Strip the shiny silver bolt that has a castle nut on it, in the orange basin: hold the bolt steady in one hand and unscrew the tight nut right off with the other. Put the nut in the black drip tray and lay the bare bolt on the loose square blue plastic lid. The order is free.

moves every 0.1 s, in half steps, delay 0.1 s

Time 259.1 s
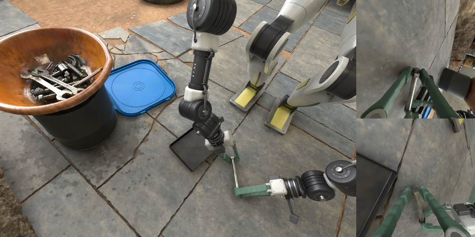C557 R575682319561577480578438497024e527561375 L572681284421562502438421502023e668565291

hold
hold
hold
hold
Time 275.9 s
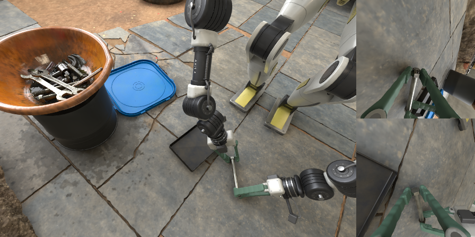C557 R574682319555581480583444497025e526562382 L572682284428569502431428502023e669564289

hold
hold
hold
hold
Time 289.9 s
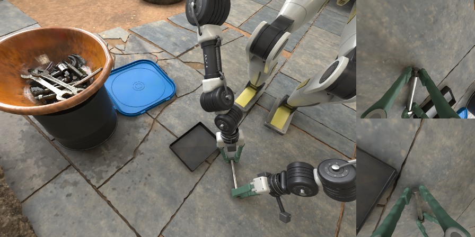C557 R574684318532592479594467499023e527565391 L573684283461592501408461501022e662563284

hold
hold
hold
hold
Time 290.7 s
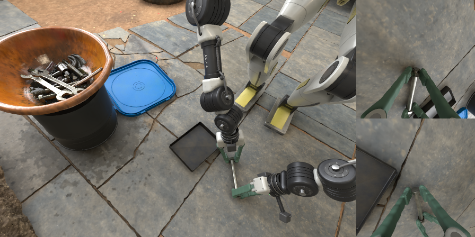C557 R574684318532592479594467499023e527565391 L573684283461592501408461501022e662563284

hold
R477532508 L532536504499502493500
R486522506502500508500 L521522502
R494512503502500505500 L509508500500500496500
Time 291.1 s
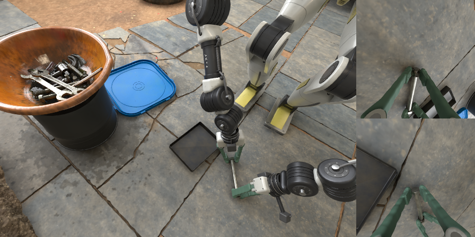C557 R574684318531593479595468499023e527565392 L573684283461592501408461501022e662563284

R502502501 L496494498
R503496499501500507500 L493488496500500496500
R500490496500500509500 L492482494500500491500
R499480493500498513500 L491476491500498487500
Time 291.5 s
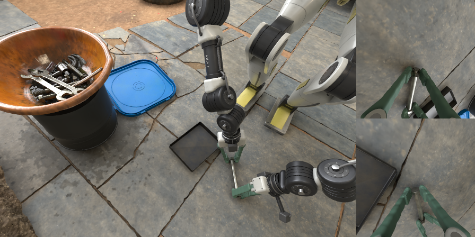C557 R574683318527594479596472498023e528566393 L573683283465594500406465502022e662563283

R496474491501496519500e492498498 L491472488501498480500
R495468488502496522500e493496492 L491468486502496476500
R492466485501494523500 L491464484501496473500
R493466487499494522500 L492464485501496473500
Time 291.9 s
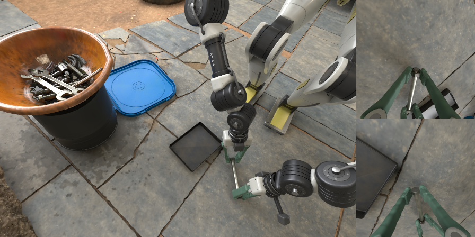C557 R572677316514597480599486499023e527565392 L572677281480598500402480500022e654562281

R495470488500496521500 L493468487500496475500
R496478491500496516500 L494474490501498480500
R498484492499496511500 L496482491500498487500
L496490495
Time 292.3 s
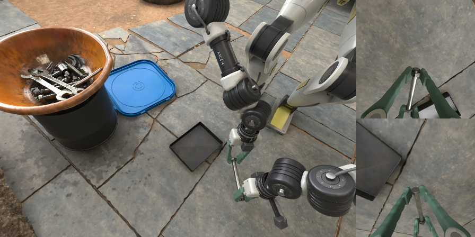C557 R571672313500598480600500501023e527565390 L571671278496600500400496499022e645561281

R503496499
L498498499500500500500
R504498502500498500500
hold
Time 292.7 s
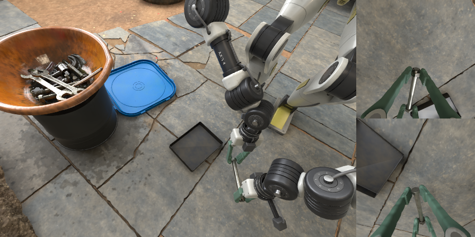C557 R570672313499598480600501501023e527565390 L571671278498600500400498498022e645561281

hold
hold
hold
hold
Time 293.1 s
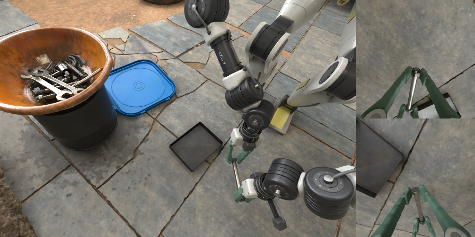C557 R571672313499598480600501501023e527565390 L571671278498600500400498498022e645561281

hold
hold
hold
hold
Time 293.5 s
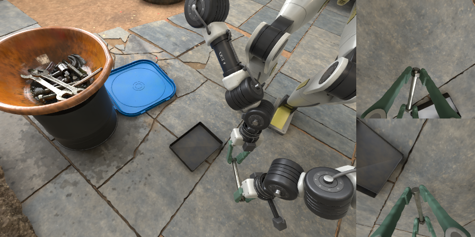C557 R571672313499598480600501501023e527565390 L571671278498600500400498498022e645561281

hold
hold
hold
hold
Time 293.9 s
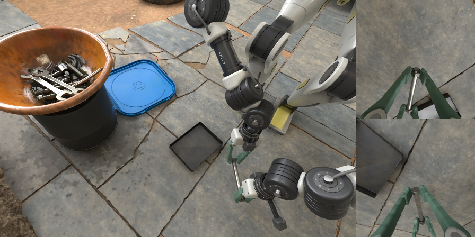C557 R571672313499598480600501501023e527565390 L571671278498600500400498498022e645561281

hold
hold
hold
hold
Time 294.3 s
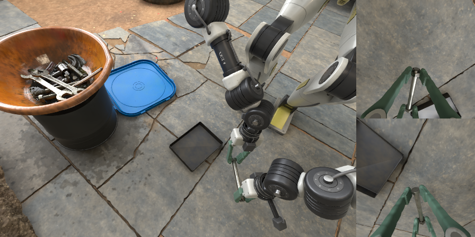C557 R571672313499598480600501501023e527565390 L571671278498600500400498498022e645561281

hold
hold
hold
hold
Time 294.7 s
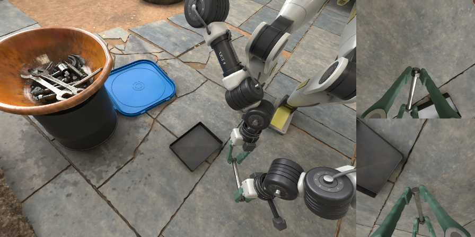C557 R571672313499598480600501501023e527565390 L571671278498600500400498498022e645561281

hold
hold
hold
hold
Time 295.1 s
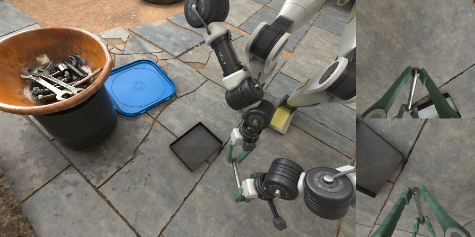C557 R571672313499598480600501501023e527565390 L571671278498600500400498498022e644561281

hold
hold
hold
hold
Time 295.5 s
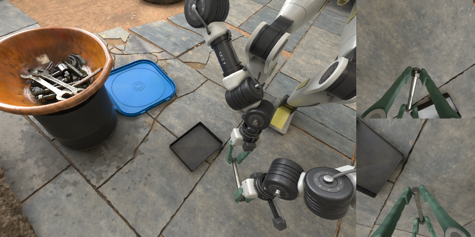C557 R571672313499598480600501501023e527565390 L571671278498600500400498498022e644561281

hold
hold
hold
hold
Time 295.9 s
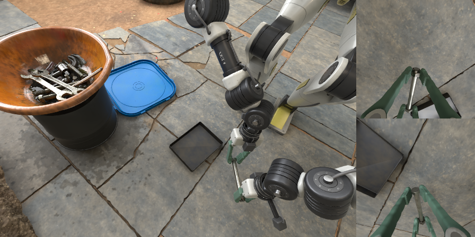C557 R571672313499598480600501501023e527565390 L571671278498600500400498498022e644561281

hold
hold
hold
hold
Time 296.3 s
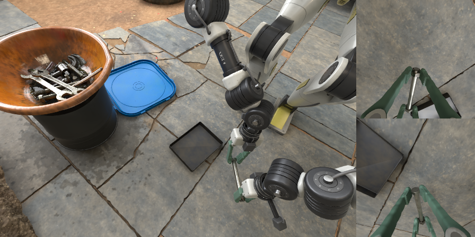C557 R571672313499598480600501501023e527565390 L571671278498600500400498498022e644561281

hold
hold
hold
hold
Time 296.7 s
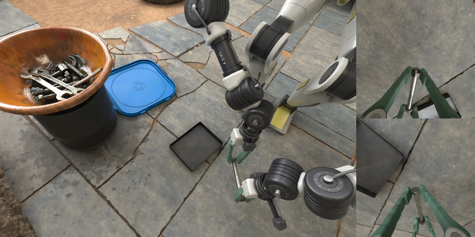C557 R571672313499598480600501501023e527565390 L571671278498600500400498498022e644561281

hold
hold
hold
hold
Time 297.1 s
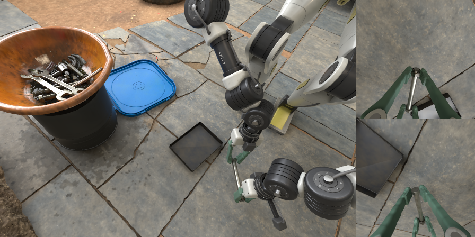C557 R571672313499598480600501501023e527565390 L571671278498600500400498498022e644561281

hold
hold
hold
hold
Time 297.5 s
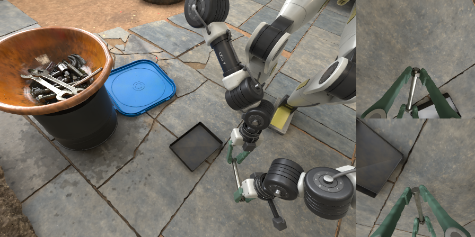C557 R571672313499598480600501501023e527565390 L571671278498600500400498498022e644561281

hold
hold
hold
hold
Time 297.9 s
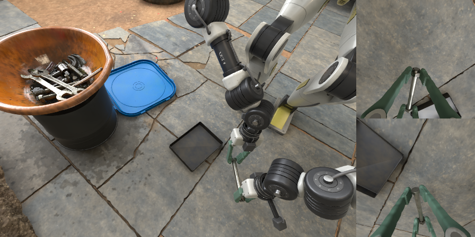C557 R571672313499598480600501501023e527565390 L571671278498600500400498498022e644561281

hold
R499496497499496502500 L496492495
R497496494496494503500 L493484492500498500500
R491496488492492502500 L491472488501496503500
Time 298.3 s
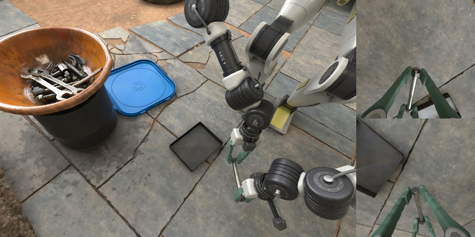C557 R570671313498598479600502501023e526564390 L571670277498600500400498498022e645560281

R487494482488492505500 L490462485500496504500
R483490477486492506500 L488450484499494506500
R477490474483490507500 L485442485500494509500
R474490468478488507500 L484436487501494510500
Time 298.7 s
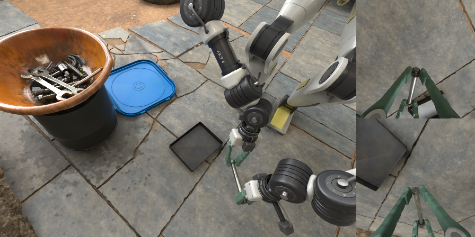C557 R567670309496595469600506506023e521563389 L569662275495600499400495495022e649561280

R472488464476488507500 L485432490500492509500
R471488462475488509500e467486485 L484430496499490511500
R469486461473488508500e471486482 L483428502501490512500
R466486457473486508500 L482432508501492512500
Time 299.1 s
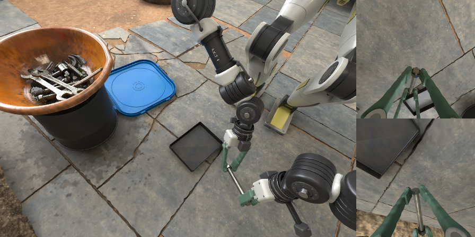C557 R561667301494587452598513512023e514560387 L566648273487599498401487489022e653562282

R465486459473486508500 L483436516501492512500
R465486459471486507500 L481442522500492513500
R467486460471484507500 L480448525498490512500
R468486458474486506500 L478456529499490511500
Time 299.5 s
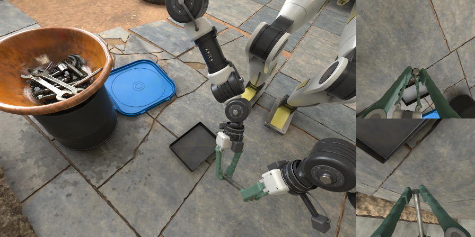C557 R554665293496575434596521518023e511559386 L563635275479598496404478483023e656564287

R472486463477486506500e498496487 L477466531500492509500
R475486466478488504500e499496486 L476474528500494509500
R476488469479488505500 L476480528500494509500
R481490472482490504500 L479488527500496509500
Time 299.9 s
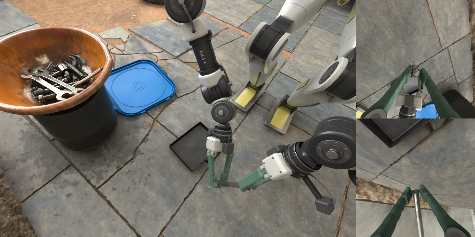C557 R548662286501562421593528524023e511558384 L558629281473596493407472478022e656565290

R485492478487492502500 L481492522501496507500
R491494484492496502500 L488496514
R494496490495498502500 L491498509501498503500
hold
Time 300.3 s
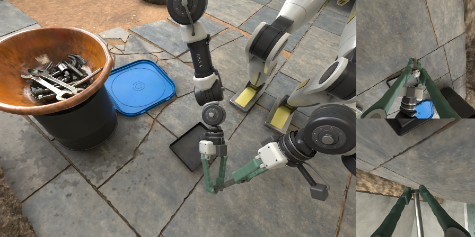C557 R544661282505555416591532526023e512558383 L555627284470595492408469475022e657565289

R501498498500500500500
L499500502
hold
hold
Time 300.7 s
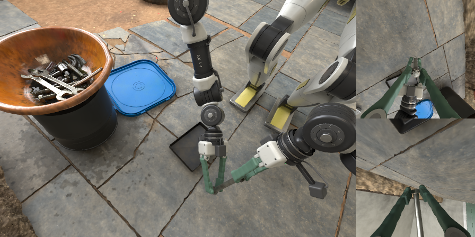C557 R544661281505553416591533526023e513559383 L554627285469595491409468475022e657564289

hold
hold
hold
hold
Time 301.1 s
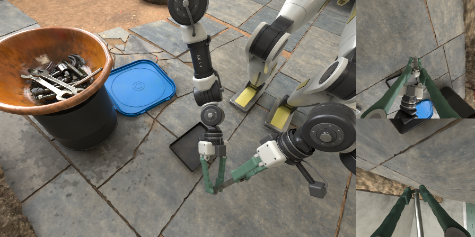C557 R544661281505553416591533526023e513559383 L554627285469595491409468475022e657565289

hold
hold
hold
hold
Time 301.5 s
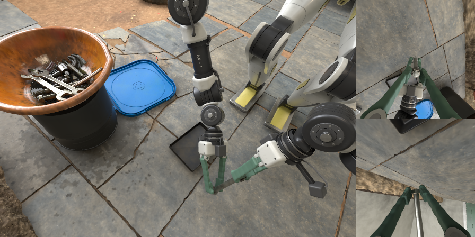C557 R544661281505553416591533526023e513559383 L554627285469595491409468475022e657564289

hold
hold
hold
hold
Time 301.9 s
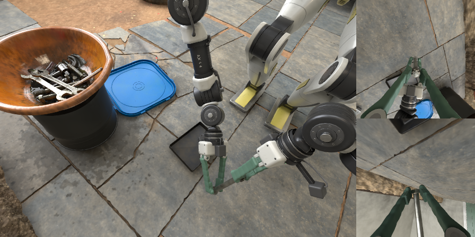C557 R544661281505553416591533526023e513559383 L554627285469595491409468475022e657565289

hold
hold
hold
hold
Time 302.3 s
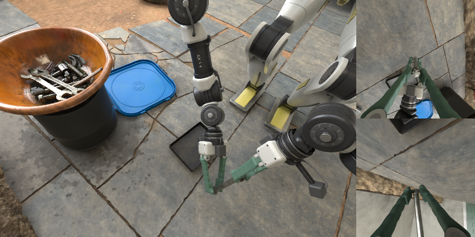C557 R544661281505553416591533526023e513559383 L554627285469595491409468475022e657565289

hold
hold
hold
hold
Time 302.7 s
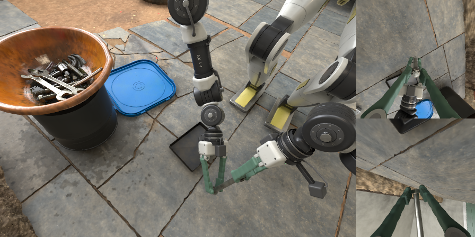C557 R544661281505554416591533526023e513559383 L554627285469595491409468475022e657565289

hold
hold
hold
hold
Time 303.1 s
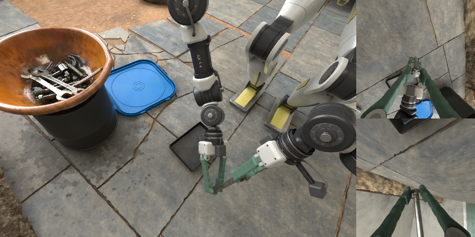C557 R544661281505553416591533526023e513559383 L554627285469595491409468475022e657565289

hold
hold
hold
hold
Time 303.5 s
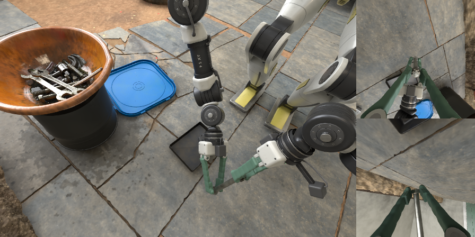C557 R544661281505554416591533526023e513559383 L554627285469595491409468475022e657565289

hold
hold
hold
hold
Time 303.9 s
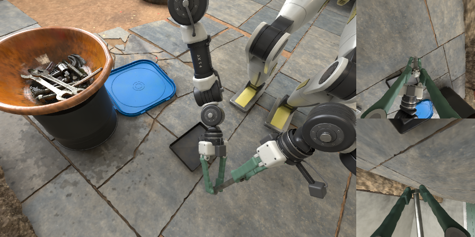C557 R544661281505554416591533526023e513559383 L554627285469595491409468475022e657565289

hold
hold
hold
hold
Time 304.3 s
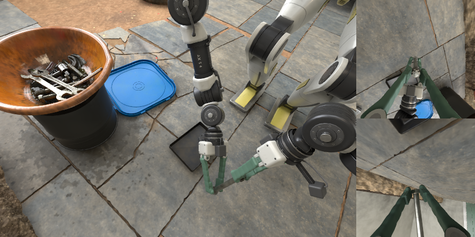C557 R544661281505554416591533526023e513559383 L554627285469595491409468475022e657565289

hold
hold
hold
hold
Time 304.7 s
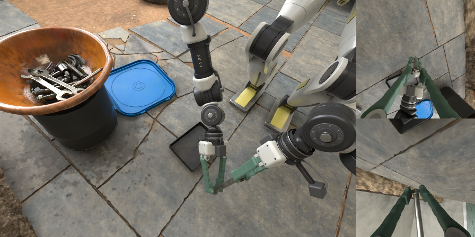C557 R544661281505554416591533526023e513559383 L554627285469595491409468475022e657565289

hold
hold
hold
L500500500509474505500
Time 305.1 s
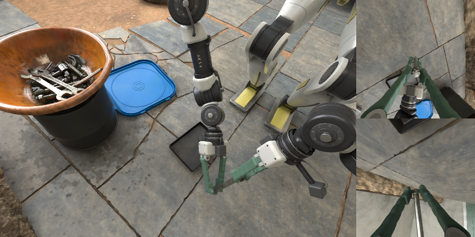C557 R544661281505554416591533526023e513559383 L554627285469595491409468475022e657565289

L500500500519446508500
L499500502525426509500
L499500502528416508500
L500500500529412509500
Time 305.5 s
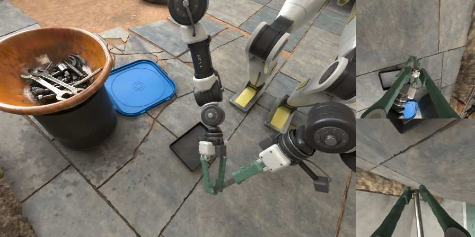C557 R544661281505554416591533527023e513559383 L554627285469595492428471437022e659567299

L500500500529412509500
L500502500529412509500
L502502501530412507500
L502502501530414507500
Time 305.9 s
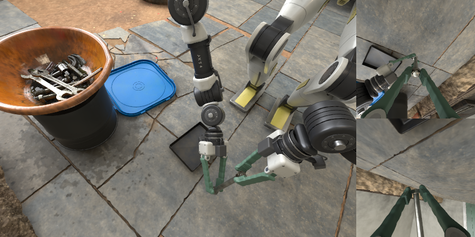C557 R544661281505554416591533527023e513559383 L554627285468594491484486402022e660568309

L501500503530412507500
L501500503530412507500
L501502503529412509500
L501502503529412509500
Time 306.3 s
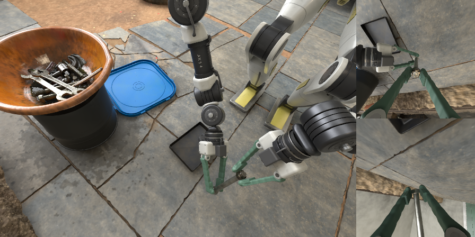C557 R544661281505554416591533526023e513559383 L554627285469595491546507412022e660569316

L501500503529412509500
R501498498 L501500503530412507500
L499500502530412507500
L499502502529412509500
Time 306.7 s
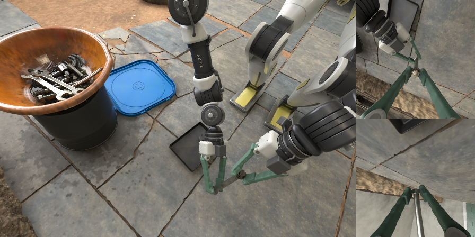C557 R544661281505553416591533526023e513559383 L554627285469595491585524453022e658569321

L499500502529414509500
L499500502526422507500
L499500502522434505500
L500500500514460503500
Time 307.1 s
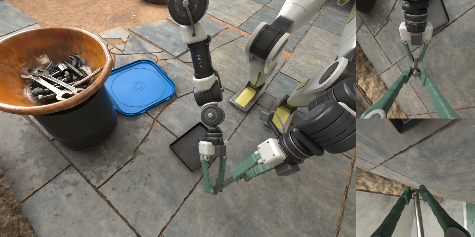C557 R544661281505554416591532526023e513559383 L554627285469595491592533521022e653568329

hold
hold
hold
hold
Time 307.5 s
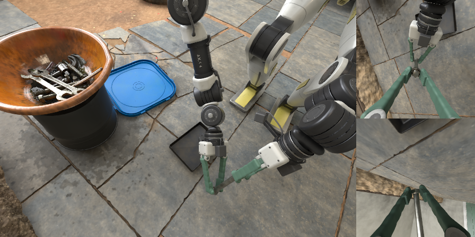C557 R544661281505554416591532526023e512558383 L554627285468595492588533533022e652567330

hold
hold
hold
hold
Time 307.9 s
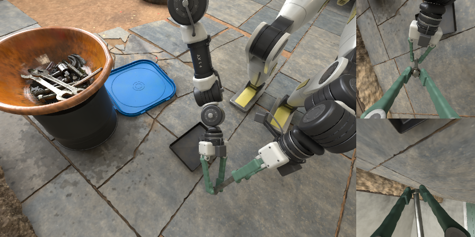C557 R544661281505554416591532526023e513558383 L554627285469595492589532533022e652567330

hold
hold
hold
hold
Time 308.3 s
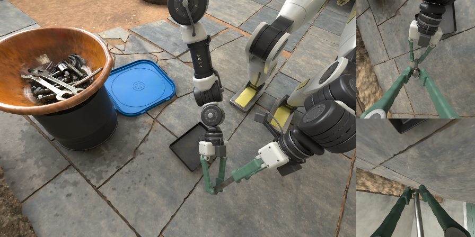C557 R544661281505554416591532526023e513558383 L554627285469595492589532533022e652567330

hold
hold
hold
hold
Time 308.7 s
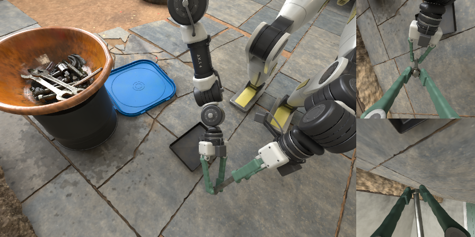C557 R544661281505554416591532526023e513558383 L554627285469595492589532533022e652567330

hold
hold
hold
hold
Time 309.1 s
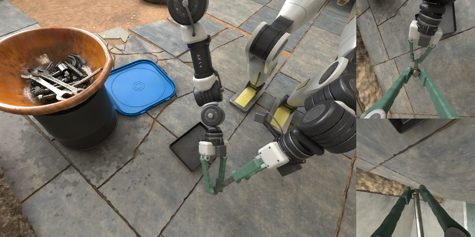C557 R544661281505554416591532526023e513558383 L554627285469595492589532533022e652567330

hold
hold
hold
hold
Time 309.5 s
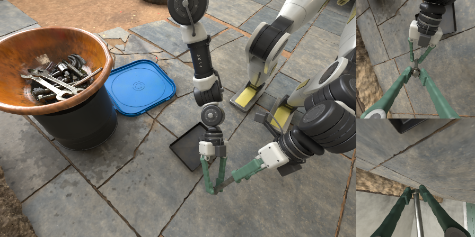C557 R544661281505554416591532526023e513558383 L554627285469595492589532533022e652567330

hold
hold
hold
hold
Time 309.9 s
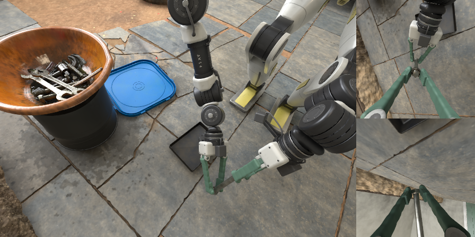C557 R544661281505554416591532526023e512558383 L554627285469595492589532533022e652567330

hold
L498500499500500500512
hold
hold
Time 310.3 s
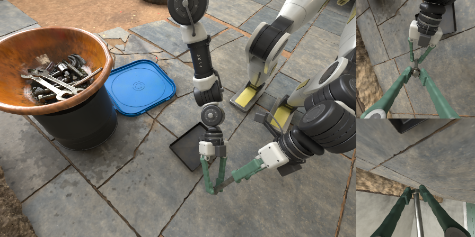C557 R544661281505554416591532526023e513558383 L554627285469595492589532533022e652567330

hold
hold
hold
hold
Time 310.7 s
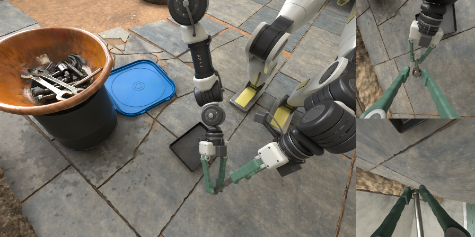C557 R544661281505554416591533526023e513559383 L554627285469595492589532533034e652567330

L502500501490526497500
L500500500480560494500
L500500500472586492500
L500500500468598492500
